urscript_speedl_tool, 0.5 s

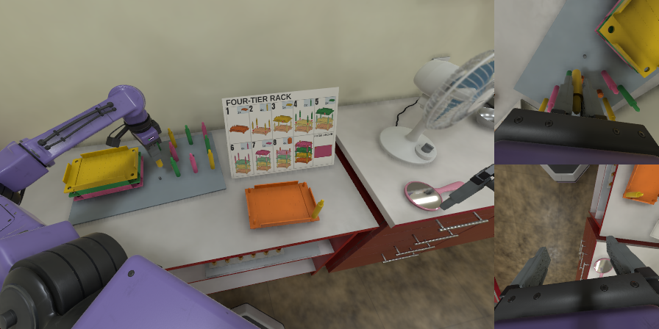R 366 319 132, 0 100 0, -49 0 87, 94. L -307 539 478, 0 100 1, -71 0 70, 17. Base. Head 27 51. Camera 691, 0 78 63, 100 0 0

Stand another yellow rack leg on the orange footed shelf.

speedl(in_tool([0.000, 0.000, 0.000, 0.00, 0.00, 0.00]), a=5) # right
rq_move(0) # right
speedl(in_tool([-0.144, -0.171, -0.014, 0.00, 0.00, 0.00]), a=5) # left
rq_move(255) # left
set_base([0.000, 0.000, 0.000])
set_head([0.00, 0.00])
